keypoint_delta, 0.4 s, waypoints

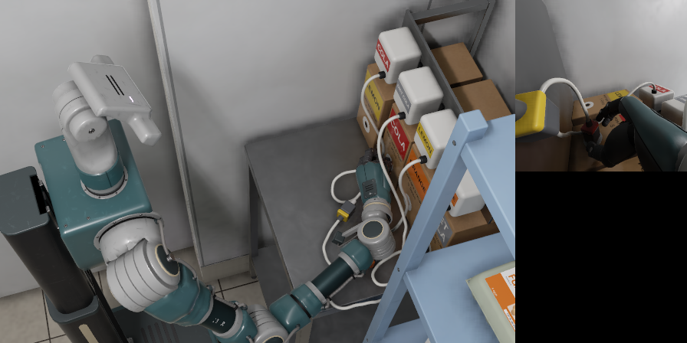R 286 1431 846, 48 55 68, -44 -52 73, 39, tips 20 21 124, 23 76 126, 6 74 125, -10 42 58, -22 41 52. Base. Camera 1498, 0 86 51, 100 0 0

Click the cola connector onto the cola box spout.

R444457448511508481477517503t496492500i500506500m500509500r500499506l501497506 B501500500
